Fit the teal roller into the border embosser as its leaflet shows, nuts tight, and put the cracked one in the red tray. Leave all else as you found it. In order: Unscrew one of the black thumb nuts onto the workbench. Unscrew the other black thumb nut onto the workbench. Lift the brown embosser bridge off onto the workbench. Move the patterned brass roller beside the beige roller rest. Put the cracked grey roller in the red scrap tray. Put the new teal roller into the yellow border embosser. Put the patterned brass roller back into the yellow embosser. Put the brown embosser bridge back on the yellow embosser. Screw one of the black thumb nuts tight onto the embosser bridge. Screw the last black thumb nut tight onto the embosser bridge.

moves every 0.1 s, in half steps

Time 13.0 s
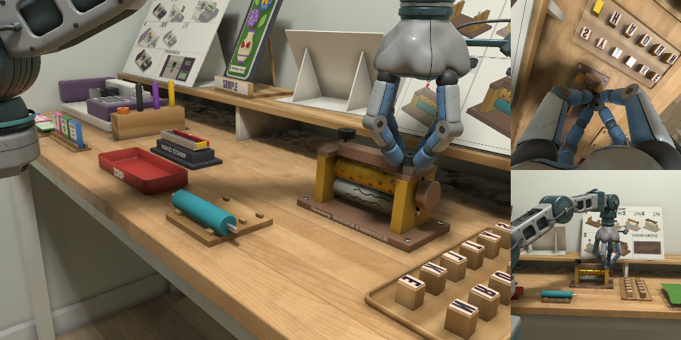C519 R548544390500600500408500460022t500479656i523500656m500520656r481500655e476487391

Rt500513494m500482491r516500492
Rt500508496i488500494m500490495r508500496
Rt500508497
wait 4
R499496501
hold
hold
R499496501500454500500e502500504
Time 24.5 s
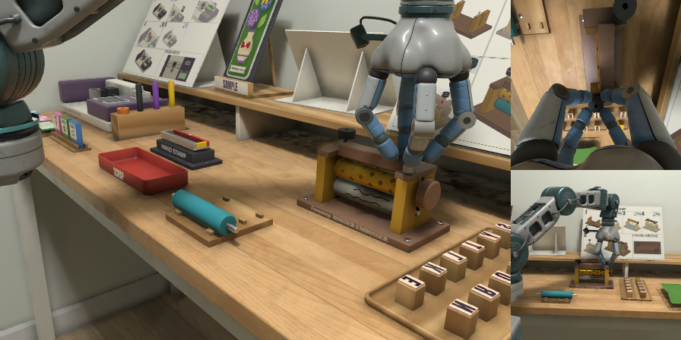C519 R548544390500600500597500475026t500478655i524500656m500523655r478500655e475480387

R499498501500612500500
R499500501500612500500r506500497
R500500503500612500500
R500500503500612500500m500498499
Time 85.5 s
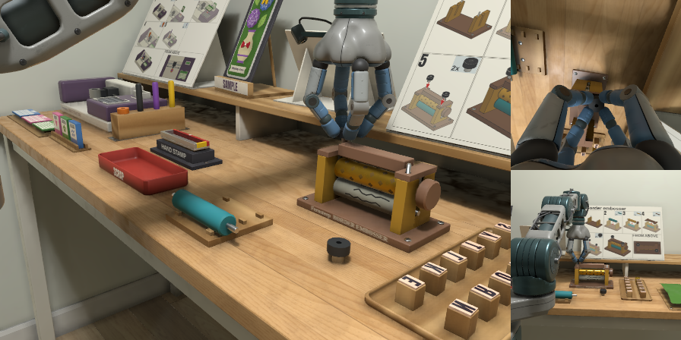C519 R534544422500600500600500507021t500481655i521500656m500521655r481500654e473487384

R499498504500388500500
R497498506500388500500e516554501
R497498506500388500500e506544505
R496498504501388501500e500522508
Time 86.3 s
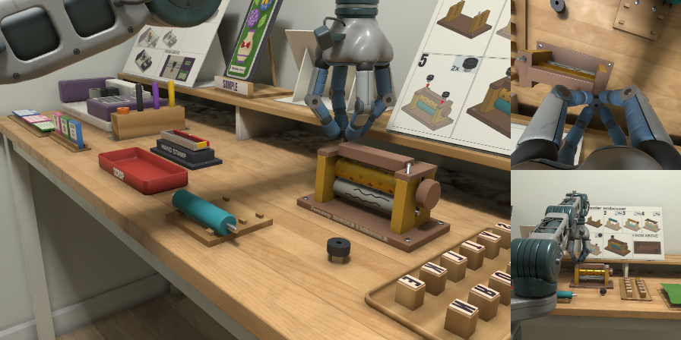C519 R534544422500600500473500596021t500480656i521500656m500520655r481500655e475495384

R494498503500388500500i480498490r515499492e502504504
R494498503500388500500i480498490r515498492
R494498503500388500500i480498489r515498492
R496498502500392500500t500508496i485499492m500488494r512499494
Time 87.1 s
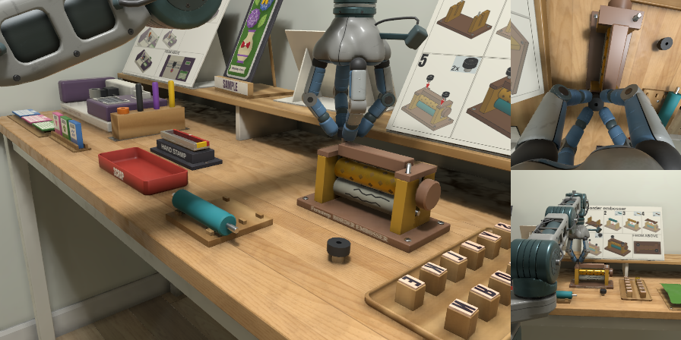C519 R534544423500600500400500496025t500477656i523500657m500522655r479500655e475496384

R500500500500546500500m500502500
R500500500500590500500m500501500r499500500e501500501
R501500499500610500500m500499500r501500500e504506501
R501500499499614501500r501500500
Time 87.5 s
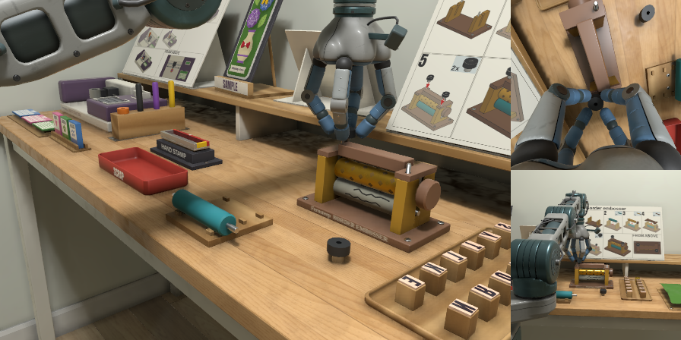C519 R534544423500600500412500547028t500476656i525500657m500523655r478500655e476496384

R500500500500614500500e500498500
R499500501500614500500t500498500i502500500m500502501r497500501
R500500500500614500500e501502501
R500500500500612500500r498500501
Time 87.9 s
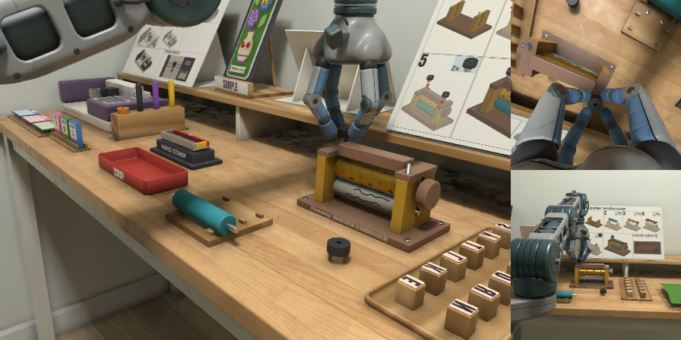C519 R534544423500600500477500597030t500475656i526500657m500524656r476500655e476495384

R500500500500612500500t500498501m500502501r498500501
R499498499500614500500i501500500m500503501r497500501
R500500500500614500500r497500501e496488499
R501500499500612500500i501500501
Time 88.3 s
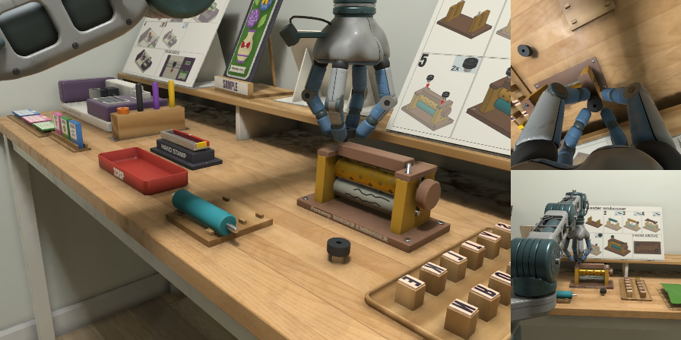C519 R534544423500600500557500582034t500473657i527500657m500526657r474500656e475493383

R500500500500612500500m500502501r498500501
R499500501500612500500
R499500501500612500500t500499501
R501500499500612500500
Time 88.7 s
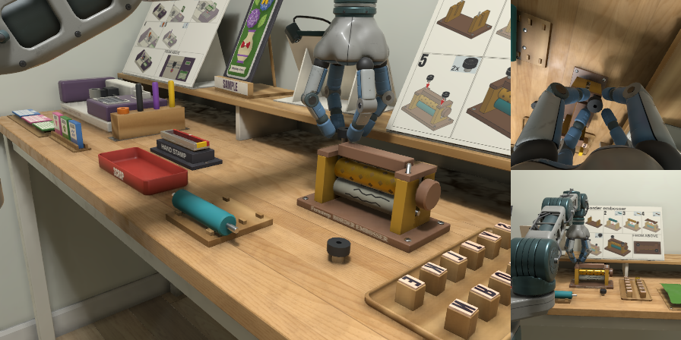C519 R534544423500600500599500513036t500473657i528500658m500528658r472500657e473489386

R500500500500612500500t500499500
R499500501499612499500
R499502501499612499500
R499500499499612499500
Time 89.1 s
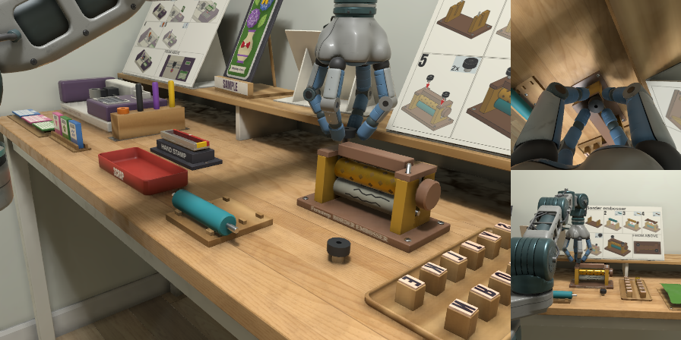C519 R534544423500600501576500435037t500472657i528500658m500528658r472500657e473488391

R500500500500610500500
R500500500499610501500
R500502500497612500500
R499500501497612500500
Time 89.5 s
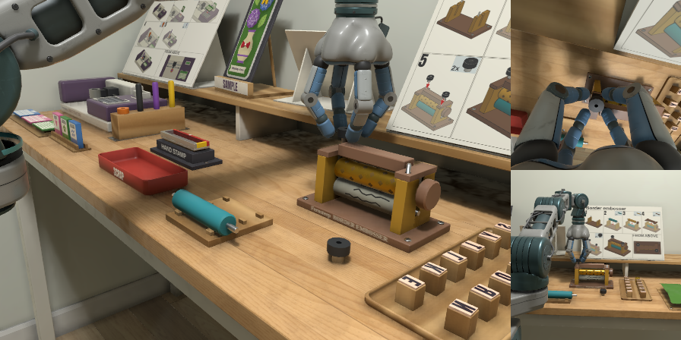C519 R534544423500600501513501401037t500472657i528500658m500528658r472500657e474488397

R500500500499612499500
R500500500500608500500t500505500i494500500m500495500r504500500
R500502500499588501500
R499500501497562500500t500505500i494500500m500495500r504500500
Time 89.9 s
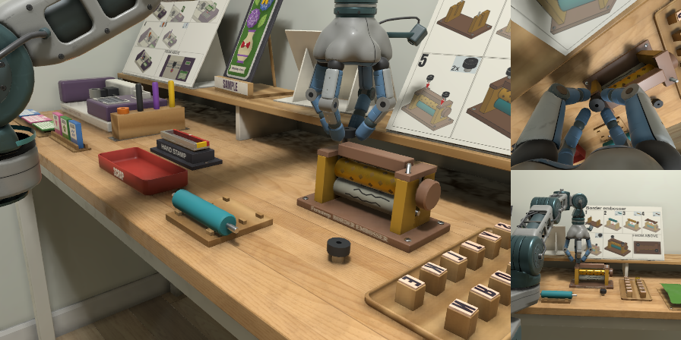C519 R534544423500600501433500426031t500475657i524500658m500525658r475500657e475488404

R499500499497532500500t500505500i495500500m500495500r504500500
R499500499500510500500i499500499m500499499r504500500
Rt500501499i496500498m500497498r501500499
Rt500504497i490500495m500491496r507500497
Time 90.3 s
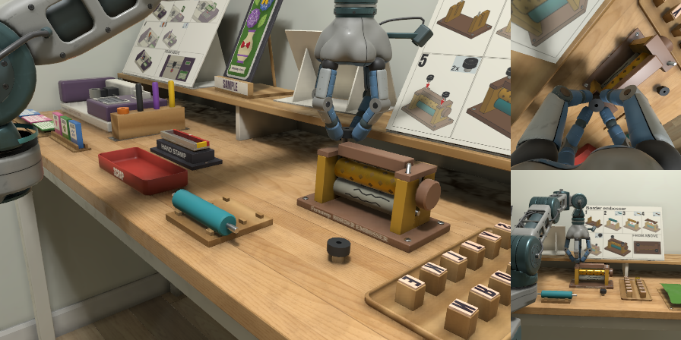C519 R534544423500600500422500437025t500479658i523500658m500523657r478500657e475488405

Rt500508496i484500493m500485494r512500494
Rt500509496i482500492m500484493r514500494
R499498501500476500500i483500492r512500494e498496487
R499498501500432500500
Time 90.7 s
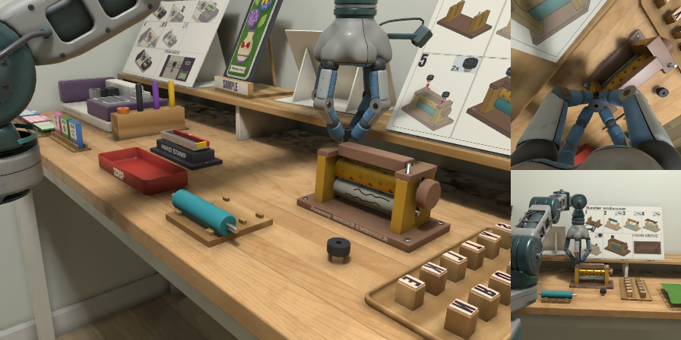C519 R534544423500600500427500432022t500480656i521500657m500521657r480500656e475488404

R499498501500398500500t500509496i481500491m500483492r514500493
R499498501500388500500t500511494i479500489m500481490r516500491
R500498500501388501500t500512494i477500488m500479489r518500490
R500498500501388501500
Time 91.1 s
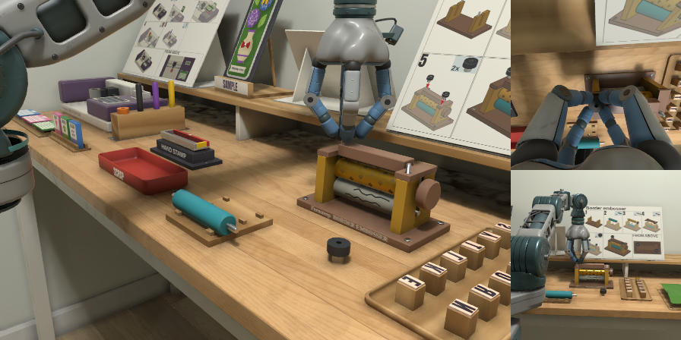C519 R534544422500600499497499400021t500481656i520500657m500521657r480500656e474487398

R500498500503388500500
R499498501503388500500i478500488
R500498503501388501500
R500498503500388500500
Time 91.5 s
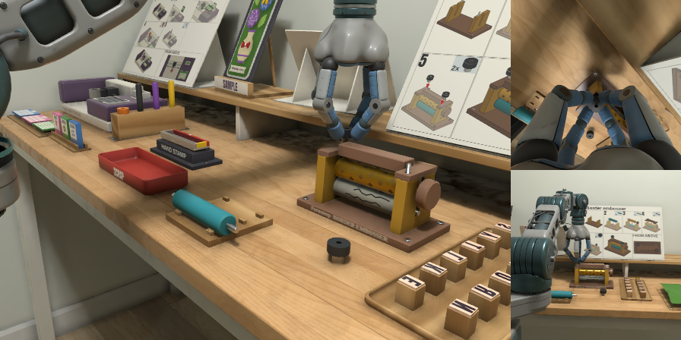C519 R534544422500600500564500423021t500481656i520500657m500521657r480500656e473487392

R500498503503388500500
R500498500501388501500
R500498503501388501500
R500498503501388501500
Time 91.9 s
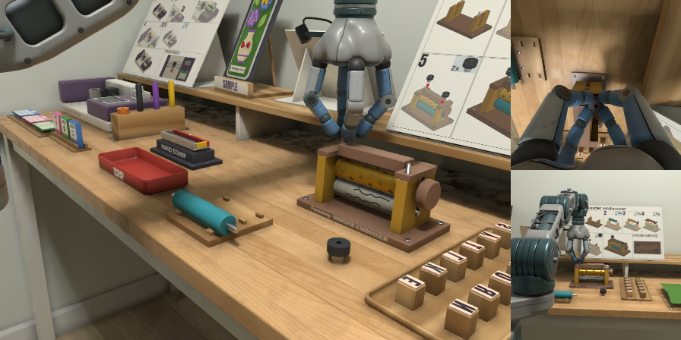C519 R534544422500600500600500507021t500481656i520500657m500520657r480500656e473487386

R500498503500390500500
R500498503500398500500
R500498503500404500500e519500485
R500498503500398500500
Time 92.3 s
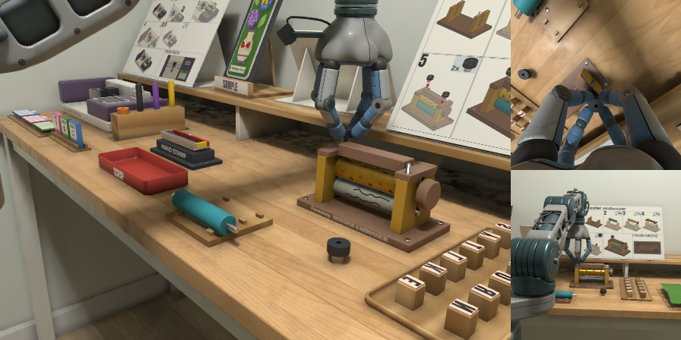C519 R534544422500600500567501575021t500480656i520500657m500520657r480500656e475488383

R499498501503392500500
R499498501501390501500
R500498503500388500500
R500498503500388500500
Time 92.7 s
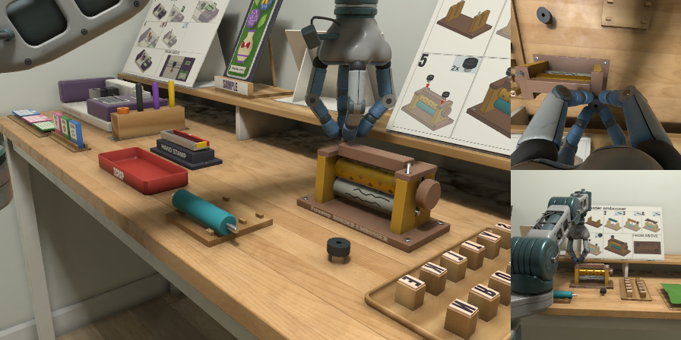C519 R534544422500600500502500600021t500480656i520500657m500520657r480500656e478488382

R499498501500388500500
R499498501500388500500
R499498501500388500500
R499498501500388500500
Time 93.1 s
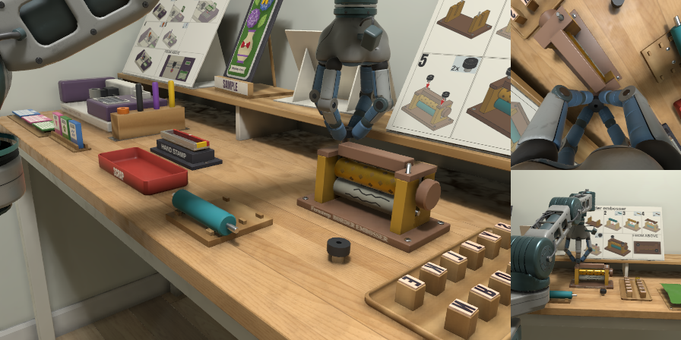C519 R534544422500600500420500560021t500480656i520500657m500520657r480500656e481488384

R499498501500394500500t500508496i484500492m500485492r513500493
R499498501500414500500t500502499i495500498m500496498r504500498
R499498501500450500500t500499500i501500500m500501500r499500500
R499498501500520500500t500497500i503500500m500503500r496500500
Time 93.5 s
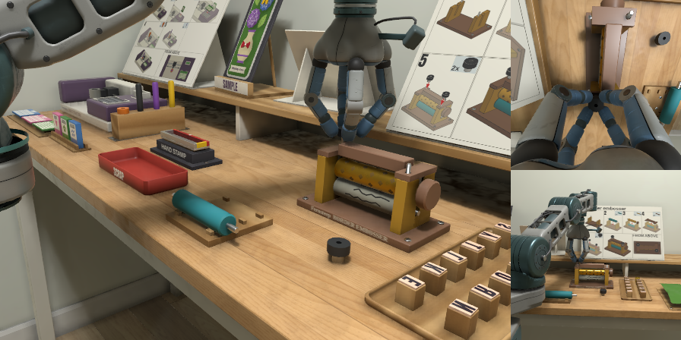C519 R534544423500600500400500503023t500479656i521500658m500521657r479500656e482488385

R499498501500582500500t500496500i504500500m500505500r495500500
R500500500500610500500m500504500
R501500499500616500500i501500499r499500500
R501500499500616500500e484496485
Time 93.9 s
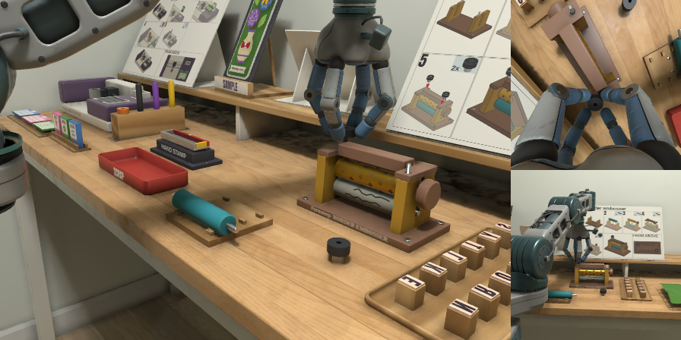C519 R534544423500600500425500566032t500475656i525500658m500525657r475500656e480488384

R500500500500614500500t500499500i502500500m500502500r499500501
R499500499500612500500t500498500i503500500r498500501
R501500501500610500500t500498501
R503500500500612500500r498500501
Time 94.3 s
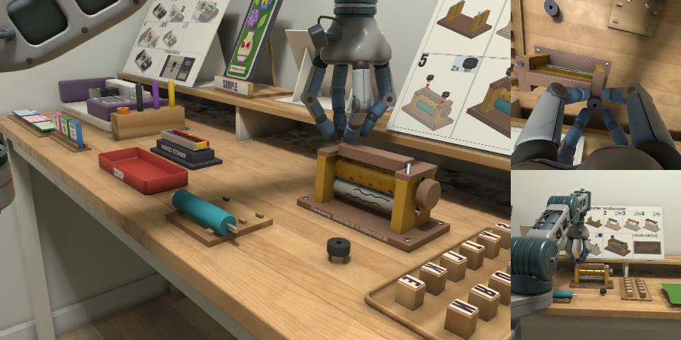C519 R534544423499600500499500600035t500473657i527500657m500527657r474500657e477487382

R500498500500612500500m500501500
R500498500499612499500
R499498501499610499500r499500500
R500500500500602500500
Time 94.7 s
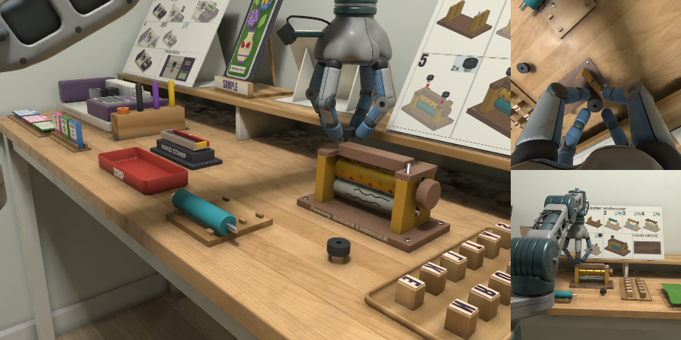C519 R534544423500600500574500567036t500472657i528500657m500528657r473500658e474486383

R501500499500596500500
R501500501500600500500e498522511
R499500501501606499500
R499502501500610500500
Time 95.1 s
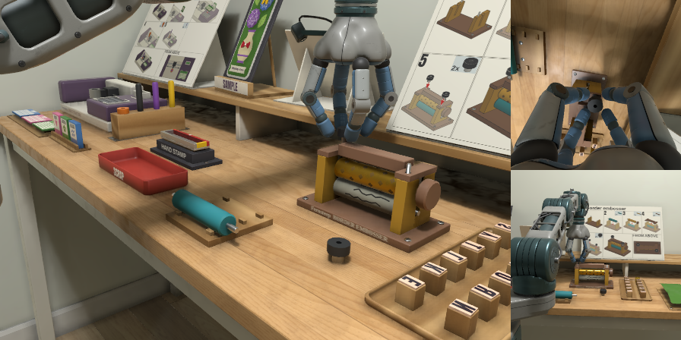C519 R534544423500600501600500498037t500472657i528500657m500528657r472500657e473489385

R500500500500612500500
R500500500499612499500
R500500497499610499500
R499500501497610500500
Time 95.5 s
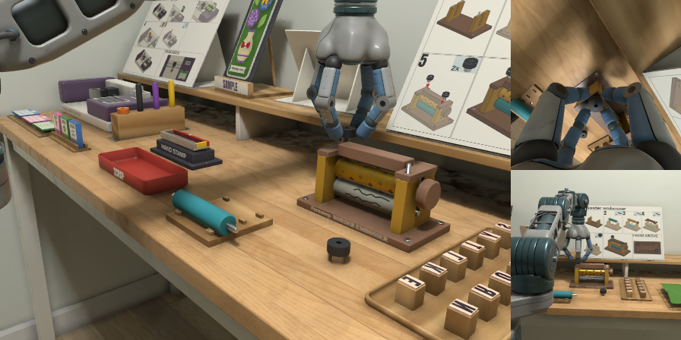C519 R534543423500600501566500425037t500472657i528500657m500528657r472500657e473488390

R499502501499612501500
R500502500499612499500
R501500499499612499500
R500500500499612501500
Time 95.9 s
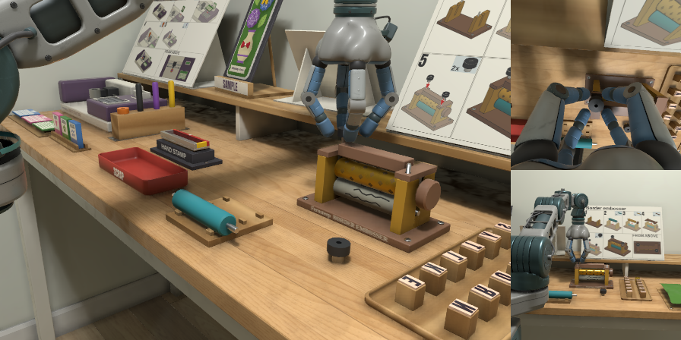C519 R534544422501600501488501401037t500472657i528500657m500528657r472500657e474488397

R499502501499610501500t500502500i498500500m500499500r502500500
R499500501497594500500t500505500i496500500m500496500r505500500
R499500501497570500500t500505500i496500500
R500500500499542499500t500505500i496500500m500496500r505500500
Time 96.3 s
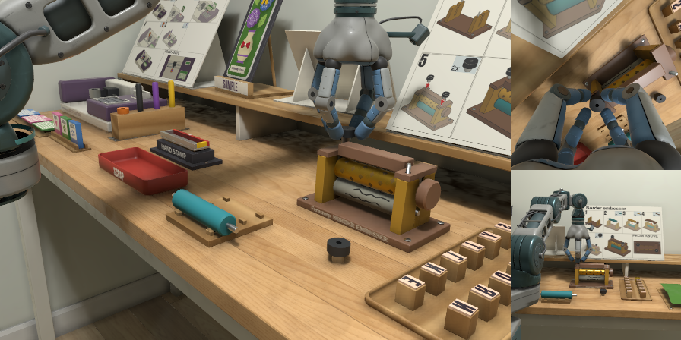C519 R534544423500600500427500431030t500476658i525500657m500525657r476500657e475488403

Rt500504500i496500500m500496500r505500500
R499500499i495500500m500496500
Ri499500500m500499500r501500500
Rt500507497i491500496m500491496r509500496
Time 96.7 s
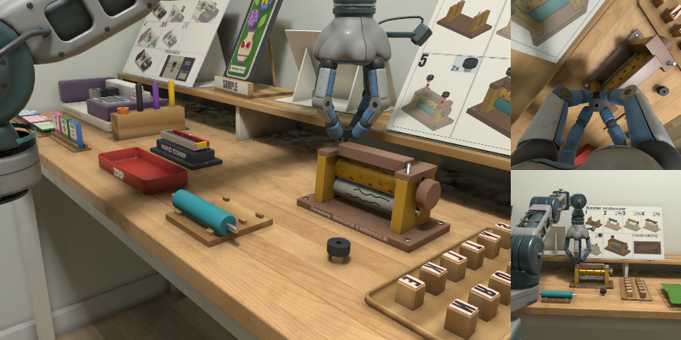C519 R534544423501600500423501437025t500479658i523500658m500523658r479500658e474488404

Rt500512494i483500491m500484492r517500491
R500500500499468501500t500511494
R500500500500422500500r515500492e496498472
R500498500501394501500t500512494i480500490m500481490r519500490
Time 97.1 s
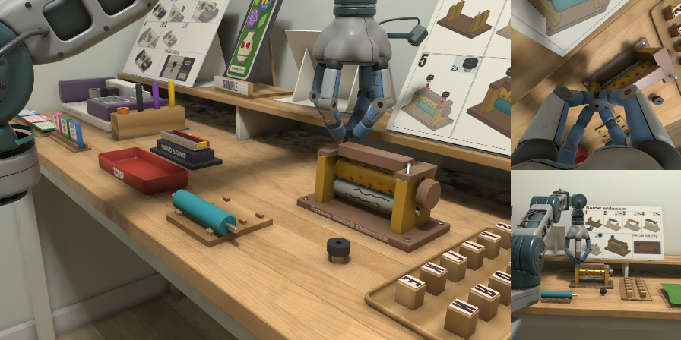C519 R534544423500600499442500419021t500481656i521500657m500521657r481500657e474487401

R500498500501388501500t500513493i480500489m500480489r519500489
R500498500500388500500
R500498500501386499500i480500489r520500489
R501498501503386500500
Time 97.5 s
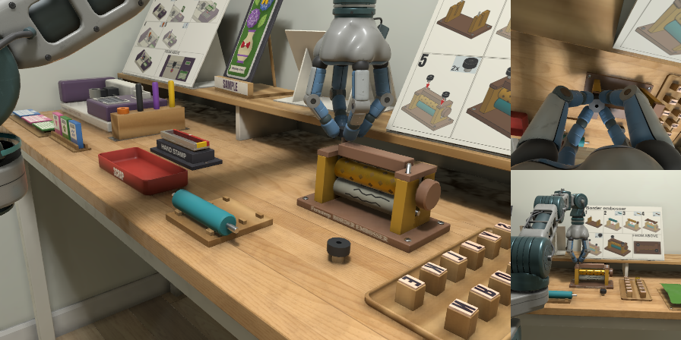C519 R534544423500600499522499402021t500481656i521500656m500521656r481500656e473487395

R501498501501388501500
R501498501501388501500
R501498501503388500500
R501498501503388500500
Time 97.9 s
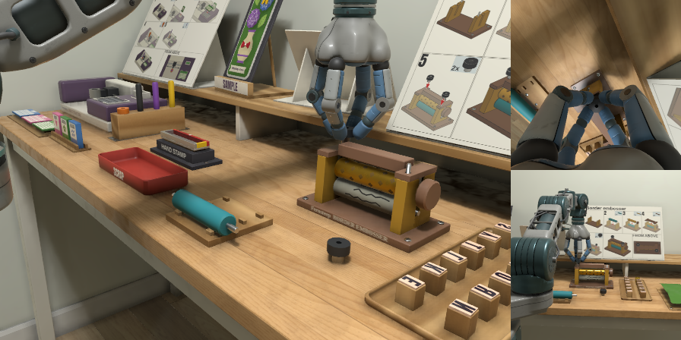C519 R534544422500600500587500451021t500481656i520500656m500521656r481500657e473487389

R500498503500388500500
R500498503500396500500
R500498503501406501500e509522484
R503498503501410501500
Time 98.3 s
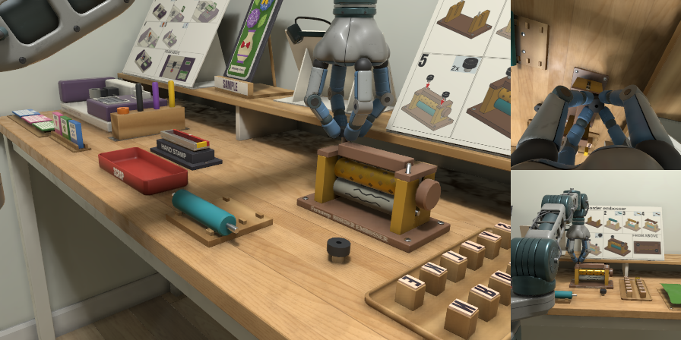C519 R534544422500600500597500526021t500481656i520500656m500521656r481500657e473487384

R502498504500406500500
R499498504500402500500e510486493
R499498504500396500500
R499498504501390501500
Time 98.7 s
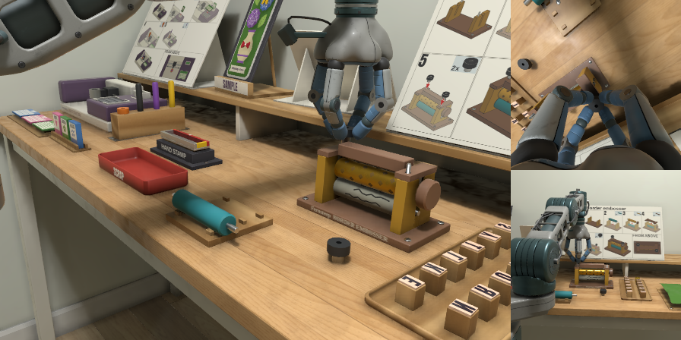C519 R534544422500600500555500584021t500481656i520500656m500521656r481500657e476489382

R499498504501388501500
R499498504501388501500
R497498503500388500500
R497498503500388500500
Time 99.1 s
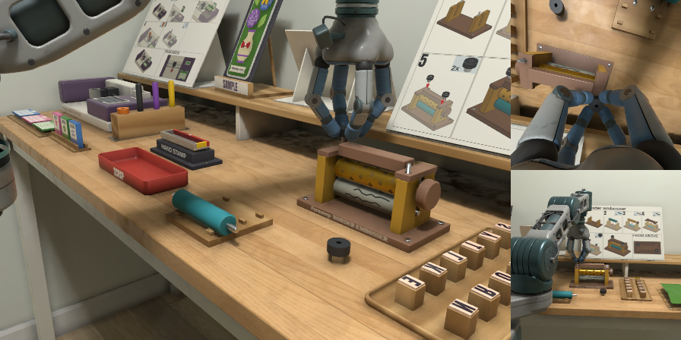C519 R534544422500600500475500597021t500481656i520500656m500521656r481500657e478488382

R497498503500388500500
R497498503501388501500
R497498503501388501500
R497498503500390500500t500510495i484500492m500485492r516500492
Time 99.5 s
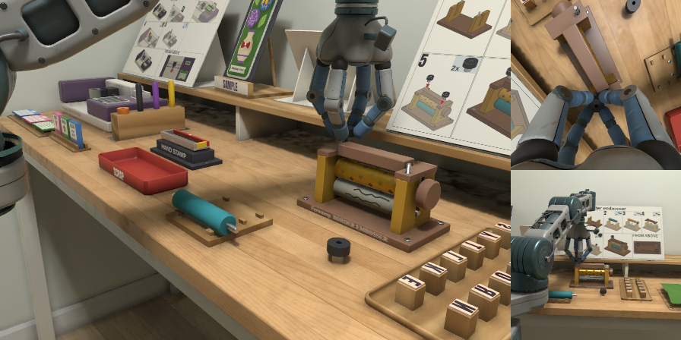C519 R534544423500600500416500555021t500481656i521500656m500521656r481500656e481487384

R496498502500410500500t500504498i494500497m500494497r506500497
R497498500500440500500t500499500i501500500m500501500r499500500
R497498500500506500500t500497500i503500500m500503500r497500500
R499498501499572501500t500496500i504500500m500505500r495500500
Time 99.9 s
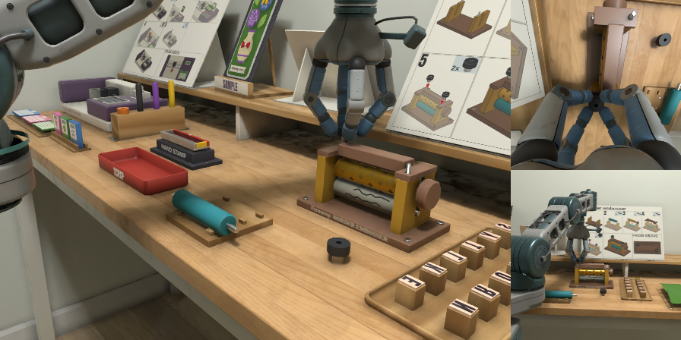C519 R534544423500600500400500508025t500478657i523500657m500522656r479500657e481488385

R500500500499606501500
R500500500500614500500m500501500
R500500497500614500500t500499500
R500500500500614500500t500498500m500500501r498500500
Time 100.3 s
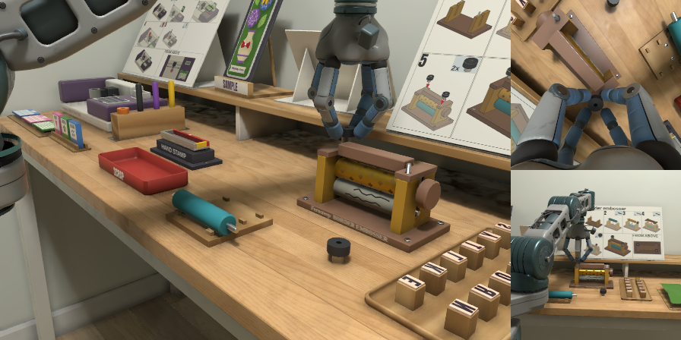C519 R534543423500600500429500571031t500476657i526500657m500525656r475500657e480487384

R499500501500612500500t500498500i501500500m500502500r498500500
R500500500500612500500t500498501i502500501m500502501r498500501
R500500497500612500500r498500501
R500500500500612500500m500501501
